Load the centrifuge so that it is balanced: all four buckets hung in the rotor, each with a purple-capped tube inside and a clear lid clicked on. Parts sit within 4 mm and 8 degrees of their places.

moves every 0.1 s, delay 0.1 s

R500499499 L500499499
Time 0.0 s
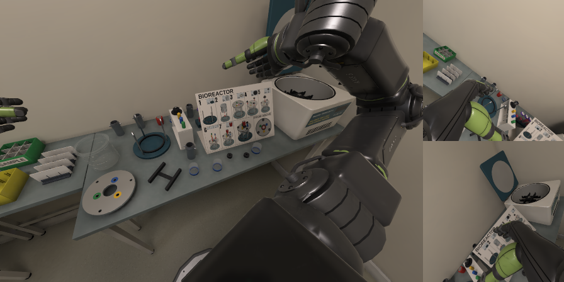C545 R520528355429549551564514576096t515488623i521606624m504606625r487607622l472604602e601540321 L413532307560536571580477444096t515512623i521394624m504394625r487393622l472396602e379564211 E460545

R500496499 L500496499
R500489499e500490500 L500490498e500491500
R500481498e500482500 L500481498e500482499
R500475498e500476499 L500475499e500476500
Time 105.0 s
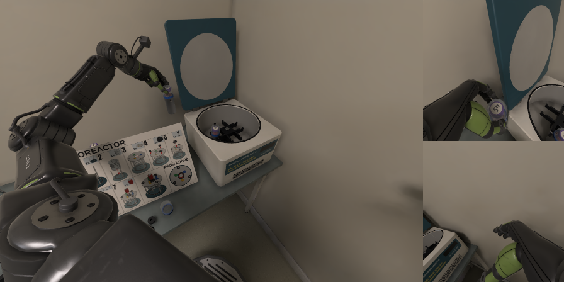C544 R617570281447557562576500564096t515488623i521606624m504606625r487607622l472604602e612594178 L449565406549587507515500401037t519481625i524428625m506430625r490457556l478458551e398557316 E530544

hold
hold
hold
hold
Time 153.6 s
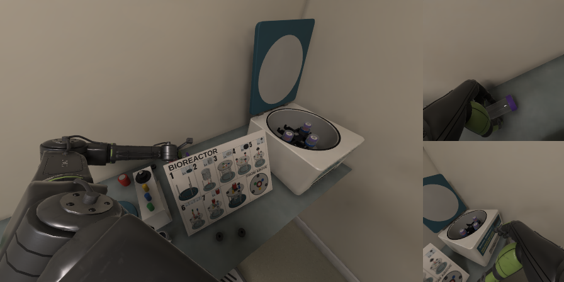C544 R617570281447557563576500564096t515488623i521606624m504606625r487607622l472604602e612594178 L457652378522597514553500415018t515477624i515434626m506455563r490457556l478458551e401572315 E530544

Lt500515499i500487499m500500506r500502507l500501504
Lt500503500i500493499m500500506r500500504l500501503
Lt500496500i500499500m500500506r500500503l500500502
Lt500493500i500502500m500501505r500500502
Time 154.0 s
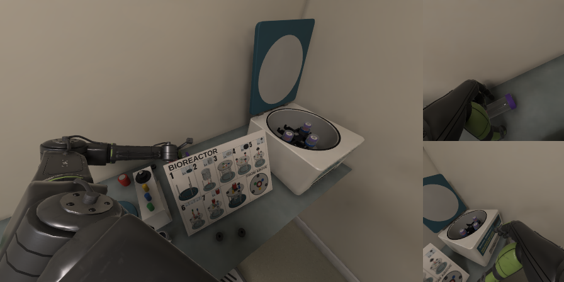C544 R617570281447557563576500564096t515488623i521606624m504606625r487607622l472604602e612594178 L457652378522597514553500415039t515491624i515418625m506456571r490459562l478460556e401572315 E530544

Lt500494500i500504500r500500502l500500502
Lt500496500m500500501r500500502
Lr500500502l500500502
Lr500501501
Lr500501501l501500501
hold
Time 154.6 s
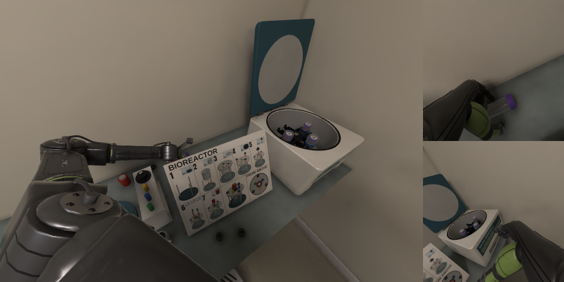C544 R617570281447557563576500564096t515488623i521606624m504606625r487607622l472604602e612594178 L457652378522597514553500415031t515485624i515421625m506456574r490460566l479461560e401572315 E530544

Ll501501501
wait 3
Lt500500501
hold
Lt500501500
hold
L500497500
L500485500
L501471501500500500500
L508468504498500503500
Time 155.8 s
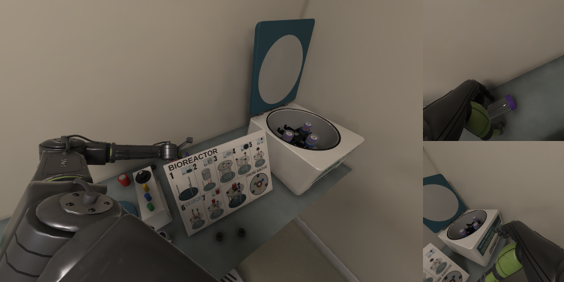C544 R617570281447557563576500564096t515488623i521606624m504606625r487607622l472604602e612594178 L457651378522597514553500415031t515485624i515421625m506456574r490460566l479461560e400571315 E530544

L516473508495500508500
L526483512492500512500e531512525
L531493515490500515500
L526501518488500519500
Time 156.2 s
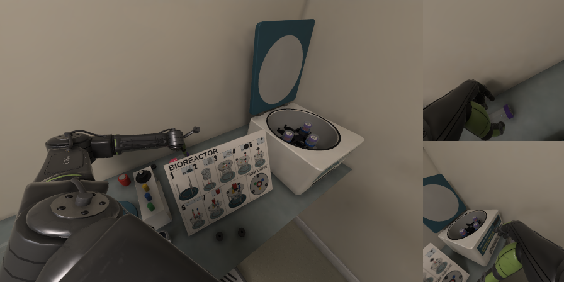C543 R617570281447557563576500564096t515488623i521606624m504606625r487607622l472604602e612594179 L463639382512599507553500415032t515486624i515421625m506456574r490460566l479461560e406572321 E530544

L516507517487501522500
L509506512486501523500
L504503506487501523500
L502501502489501520500
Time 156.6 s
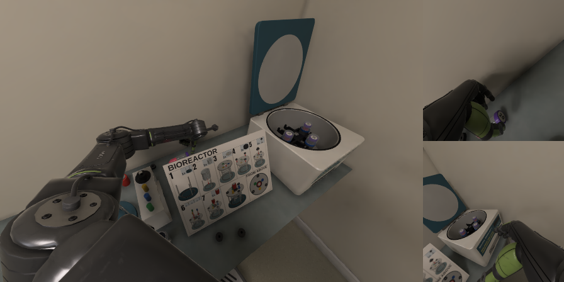C544 R617570281447557563577500564096t515488623i521606624m504606625r487607622l472604602e611594178 L470641388481597487553499415032t515486624i515421625m506456574r490460566l479461560e428578331 E530544

L501500500491500516500
L501499500495500509500
hold
hold
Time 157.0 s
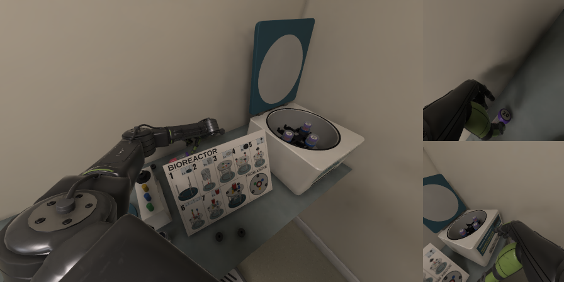C544 R617570281447557563576500564096t515488623i521606624m504606625r487607622l472604602e611594178 L470641388460588475553499415032t515486624i515421625m506456574r490460566l479461560e442579335 E530544

L498499499
L498500498
L495507496
L491514493
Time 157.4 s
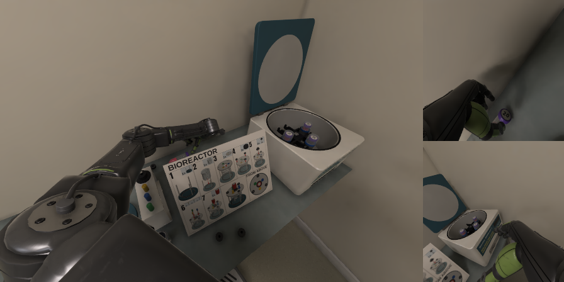C544 R617570281447557563576500564096t515488623i521606624m504606625r487607622l472604602e611594178 L470641388459588475552500415032t515486624i515421625m506456574r490460566l479461560e442579335 E530544

L489517492
L490515492
L492513493
L494510495
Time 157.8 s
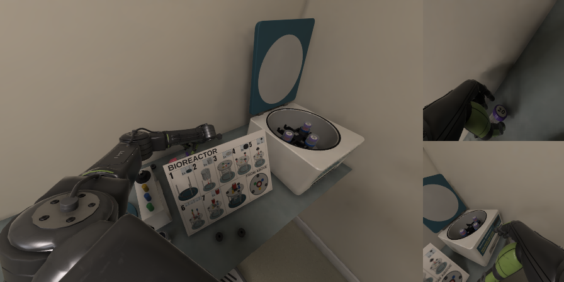C544 R617570281447557563576500564096t515488623i521606624m504606625r487607622l472604602e611594178 L466648385459588475552500415032t515486624i515421625m506456574r490460566l479461560e438582333 E530544

L496505497
hold
hold
hold
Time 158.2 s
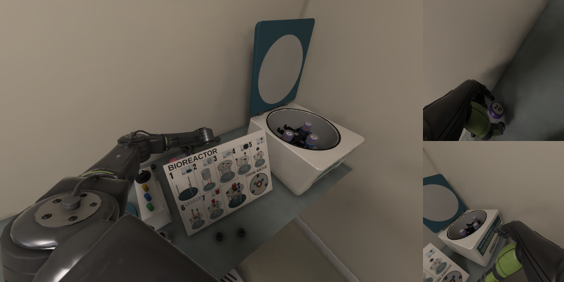C544 R617570281447557563576500564096t515488623i521606624m504606625r487607622l472604602e611594178 L464651384459588475552500415032t515486624i515421625m506456574r490460566l479461560e437583333 E530544

L499499499501501500500t500495500i500505500
L499500499
Lt500495500
Lt500496500i500504500
Lt500496500i500504500
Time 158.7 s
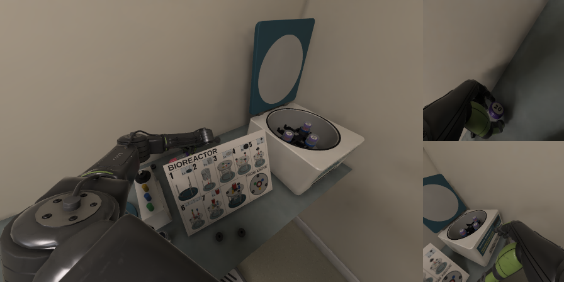C544 R617570281447557563576500564096t515488623i521606624m504606625r487607622l472604602e611594178 L464651384459588476551501414025t515481624i515426625m506456574r490460566l479461560e437583332 E530544

Lt500496500
Lt500496500i500504500
Lt500495500
Lt500495500i500504500
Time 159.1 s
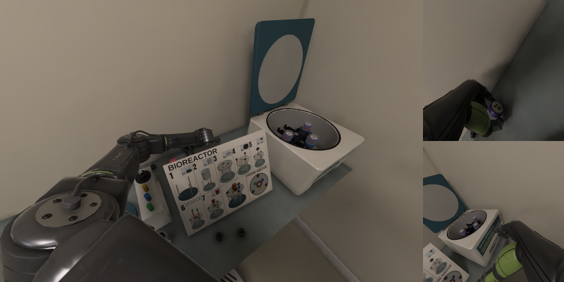C544 R617570281447557563576500564096t515488623i521606624m504606625r487607622l472604602e611594178 L464651384459588476552500414019t515477625i515429625m506456574r490460566l479461560e437583332 E530544

L499497500t500497499i500502499
L499488500t500493498i501507498m500500498r500500498l500500498e497492502
L499477499t501489497i502512497m500500497r500500497e495487504
L499473499i501511498m500500497l501500497
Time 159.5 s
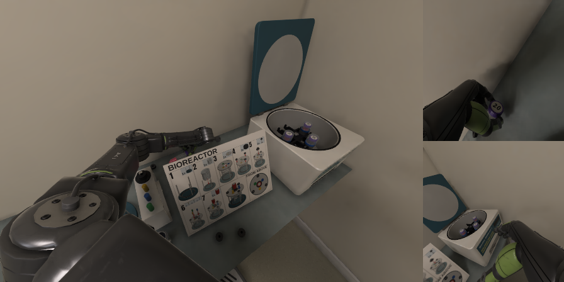C544 R617570281447557563576500564096t515488623i521606624m504606625r487607622l472604602e611594178 L464648384459588476551501414016t515475624i515431625m507456573r490460565l479461559e436582333 E530544

L499476499i501511498m500500497r500500497
L499485499t501489498m500500497r500500497l501499497
Lm500500497r500500497
Lm500500497r500500497l500500498
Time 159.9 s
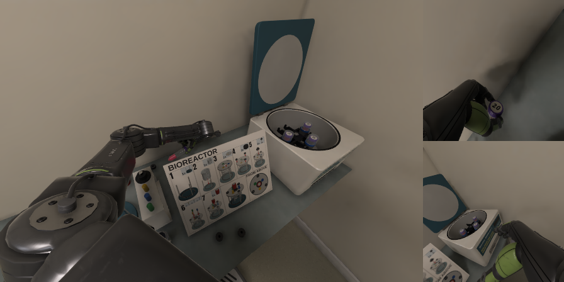C544 R617570281447557563576500564096t515488623i521606624m504606625r487607622l472604602e611594178 L464640384459588476552501414016t515475624i515431625m507456569r490460562l480461555e434578334 E530544

L499499500m500500497r500500497l500500498
hold
Lt500489497m500500497r500499498l500499498
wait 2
Lm500499499r499499499l500499499
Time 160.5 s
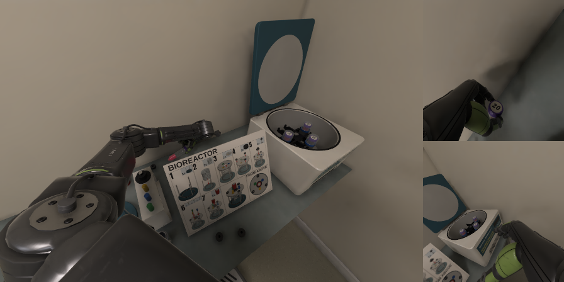C544 R617570281447557563576500564096t515488623i521606624m504606625r487607622l472604602e611594178 L464640384459588476552500414015t515474624i515431625m507456565r491460558l479460553e434578334 E530544

hold
hold
L498491499503501494500r500499499l500499499
L498484498507501488500
L499482497511502481500
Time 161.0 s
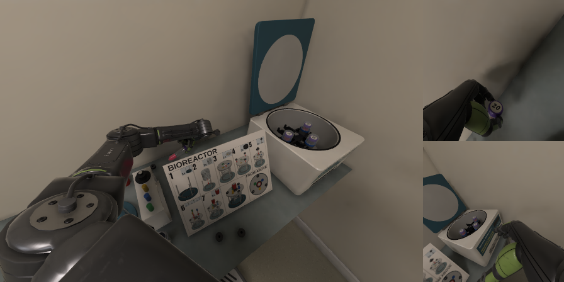C544 R617571281447557563576500564096t515488623i521606624m504606625r487607622l472604602e611594178 L464638384464591479551500414016t515474624i515431625m507455563r490458556l478458551e431577333 E530544

L504482495513502475500
L511470494514501474500
L518456495513500476500
L524447495511500479500
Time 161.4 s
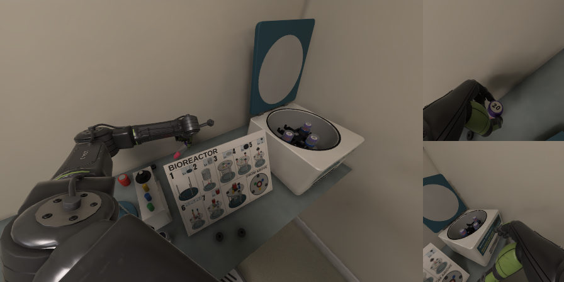C544 R617570281447557563576500565096t515488623i521606624m504606625r487607622l472604602e612594178 L469627383498600499549500413016t515474624i515431625m507455563r490458556l478458551e416573327 E530544

L526444495509500482500e492484499
L527442496509499484500e496484502
L527442496509499484500e500490503
L527444497510499482500e502493503
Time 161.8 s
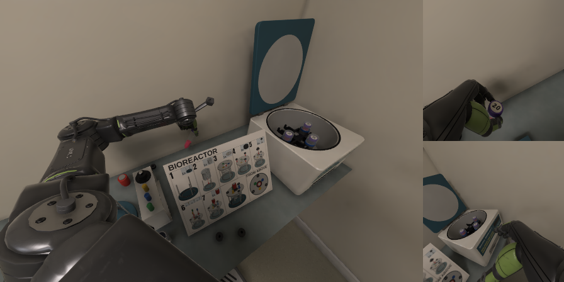C544 R617570281447557563576500564096t515488623i521606624m504606625r487607622l472604602e612594178 L482603382524596514550500413016t515474624i515431625m507455563r490458556l478458551e411566326 E530544

L527447498511500480500
L528449502512500479500
L527452504511499480500
L524459506509499484500
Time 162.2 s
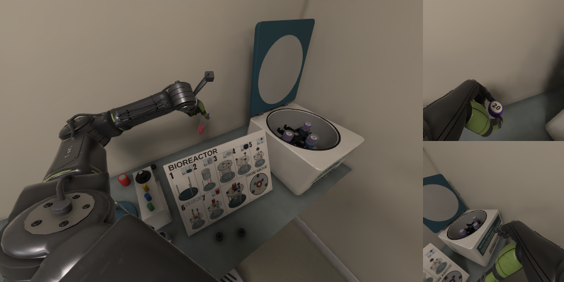C544 R617570281447557563576500564096t515488623i521606624m504606625r487607622l472604602e612594178 L495580383550581530551500414016t515474624i515431625m507455563r490458556l478458551e412564327 E530544

L519468505507499488500
L510482503t501494499i501508498r500499499
Lt501497499i500505499r500499500l500501501
Lm500500502r500500502
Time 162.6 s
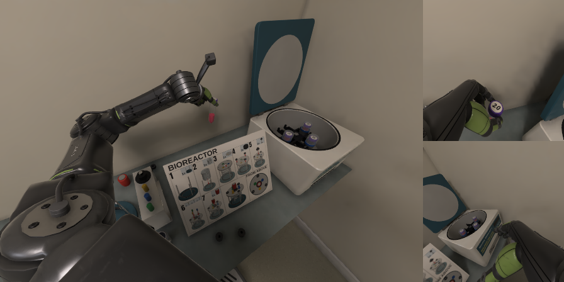C544 R617570281447557563576500564096t515488623i521606624m504606625r487607622l472604602e611594178 L502569386560571536552500414016t515475624i515431625m507455563r490457556l478458551e417564330 E530544

Li501504499l501501502
Lt501495499m500500502
hold
B499499502
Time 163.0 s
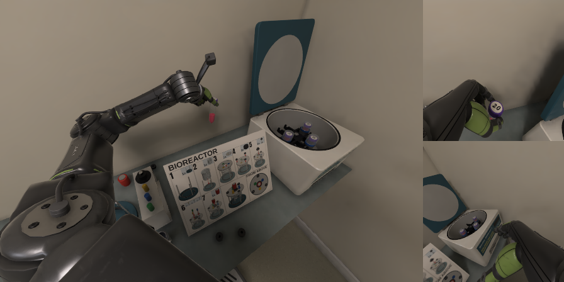C544 R617570281447557563576500564096t515488623i521606624m504606625r487607622l472604602e612594178 L502569386560571536552500414017t515476624i515431625m507455565r490458558l479459552e417564330 E530544

B497497508
B493493518
B490490528
B486487537
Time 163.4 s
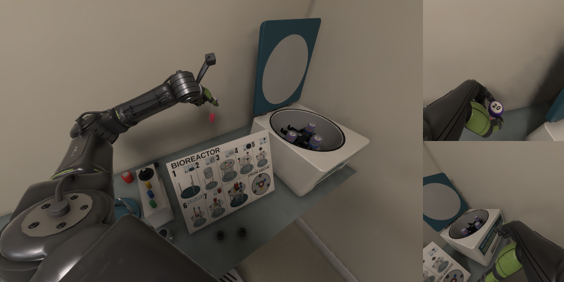C544 R617570281447558562576500564096t515488623i521606624m504606625r487607622l472604602e612594177 L502570385560571536552500414017t516476624i516431625m507455565r490458558l479459553e417564329 E530544

Lt500494499i500505499r500500501l500500501 B483484545
B480481553
B478478560
Lr500500499 B476476566
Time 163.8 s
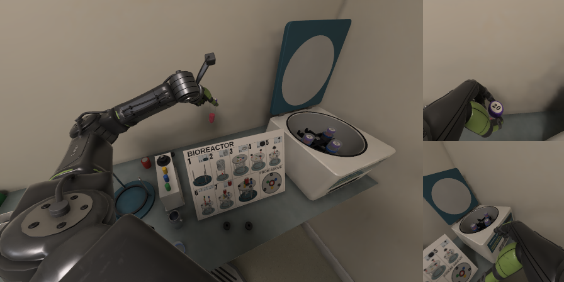C544 R617570281447557563576500564096t515488623i521606624m504606625r487607622l472604602e612594178 L502569385560571536552500414017t515475624i515431625m507455565r490458559l479459553e417564330 E530544

B474473571
B472472576
B471471579
B471470581
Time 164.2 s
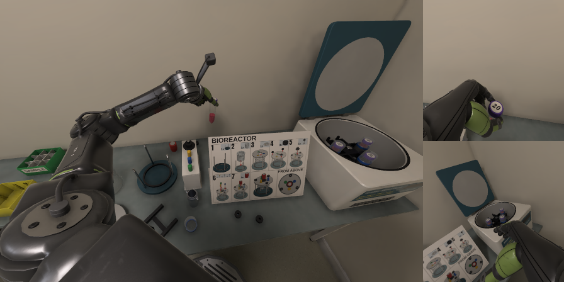C544 R617570281447557562576500564096t515488623i521606624m504606625r487607622l472604602e610594177 L502569386560571536552500414017t515475624i515431625m507455565r490458558l478459554e420564335 E530544

B471469581
B471470581
B471471579
B472472577
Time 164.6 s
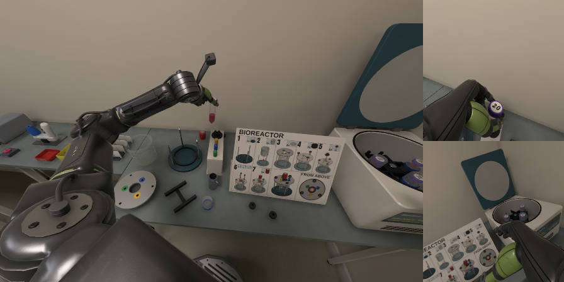C544 R617570281447557563576500564096t515488623i521606624m504606625r487607622l472604602e610594177 L502569386560571536551500414017t515475624i515431625m507455565r490458558l478459554e420564335 E530544

B473473573
B475474569
B477477563
B479479557
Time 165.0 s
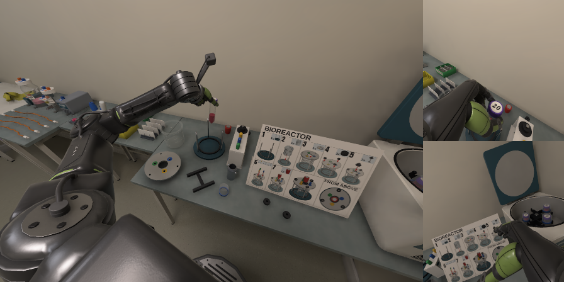C543 R617570281447557563576500564096t515488623i521606624m504606625r487607622l472604602e610594178 L502569386561571536551500414017t515475624i515431625m507455565r490458558l478459554e420564334 E530544

B482482549
B485485541
B488489532
B491492523
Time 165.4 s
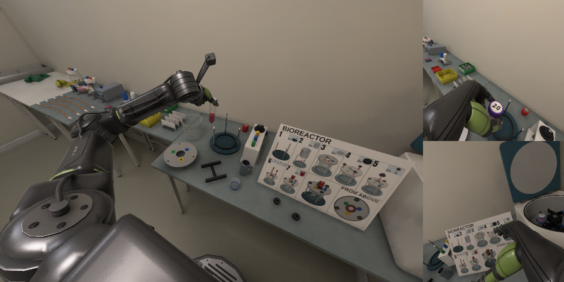C543 R617570281447557563576500564096t515488623i521606624m504606625r487607622l472604602e611594178 L502569386560571536552500414017t515475624i515431625m507455565r490458558l478459554e418564333 E530544

B495496513
hold
hold
hold
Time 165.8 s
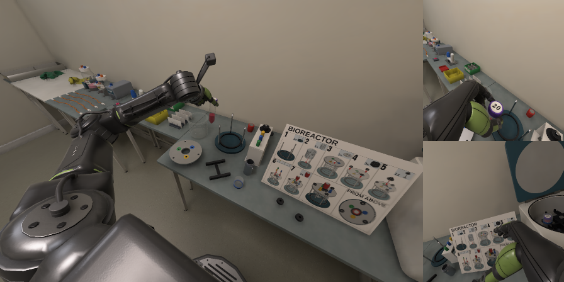C543 R617570281447557563576500564096t515488623i521606624m504606625r487607622l472604602e611594179 L502569386560571536552500414017t515475624i515431625m507455565r490458558l478459554e417564331 E530544

hold
hold
L509507491500501500500
L520517485500503500500
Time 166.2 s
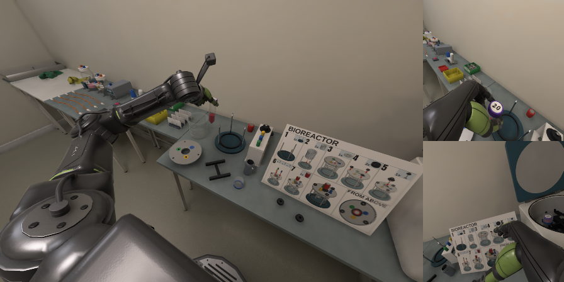C544 R617570281447557563576500564096t515488623i521606624m504606625r487607622l472604602e611594178 L502569385560571536552500414017t515475624i515431625m507455565r490458558l478459554e417564330 E530544

L530526480500504500500
L535530476500504500500
L536532474500505500500
L536532474501505500500e524519504
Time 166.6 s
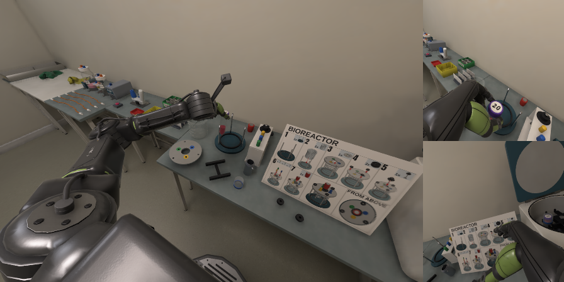C544 R617570281447557563576500564096t515488623i521606624m504606625r487607622l472604602e612594178 L514580378562571533547500412017t515475624i515431625m507455565r490458558l478459554e424571333 E530544

L535531474500505499500e525518503
L533529476500505499500e526520501
L527524480500504500500e523517500
L519518485500503500500e517511500
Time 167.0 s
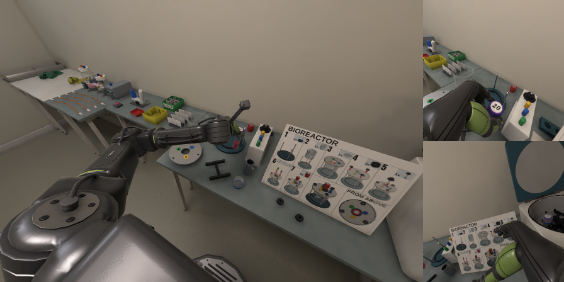C544 R617571281447557563576500564096t515488623i521606624m504606625r487607622l472604602e611594178 L530593367565571528540500408017t515475624i515431625m507455565r490458558l478459554e435579334 E530544

L510509492
hold
hold
hold
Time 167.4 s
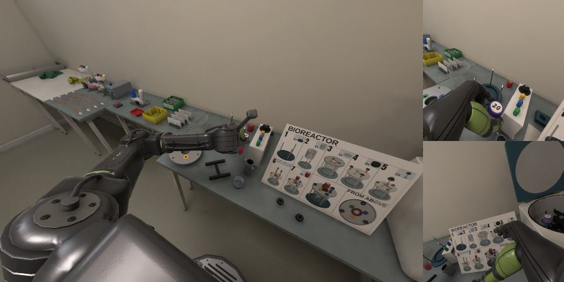C544 R617570281447557563576500564096t515488623i521606624m504606625r487607622l472604602e611594178 L535598363566571527538500407017t515475624i515431625m507455565r490458558l478459554e440582334 E530544

hold
hold
L498499500
hold
L498499500
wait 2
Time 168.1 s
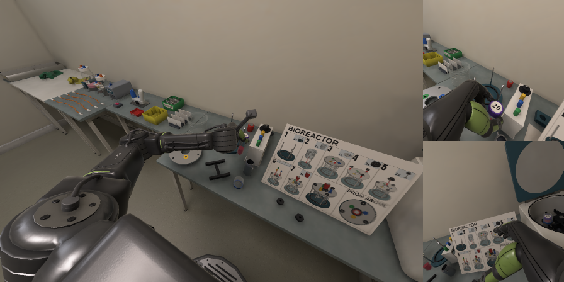C544 R617570281447557563576500564096t515488623i521606624m504606625r487607622l472604602e611594178 L535598363566571527538500407017t515475624i515431625m507455565r490458558l478459554e439582334 E530544

L510501493501500498500
L521503487502500496500
L526509484503500495500
L523514487503500496500
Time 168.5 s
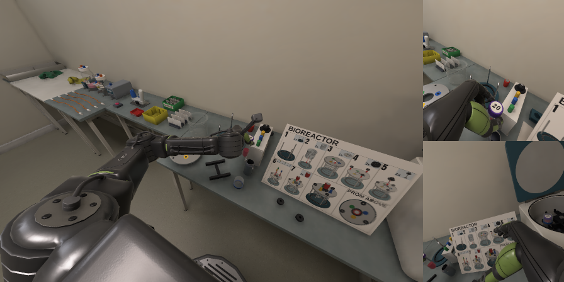C544 R617570281447557563576500564096t515488623i521606624m504606625r487607622l472604602e612594178 L541600360568568528538500407017t515475624i515431625m507455565r490458558l478459554e444585334 E530544

L514522491502500497500e510513494
L505529496501500498500e501512493
L499532499e496513492
L498533500e496513492
